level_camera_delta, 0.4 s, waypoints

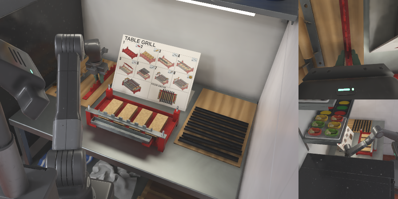R -215 948 1334, 7 98 16, 92 -1 -39, 21. Base. Camera 982, 4 62 78, 100 -6 0

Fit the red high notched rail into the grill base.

R500504501500500501479 B500499500
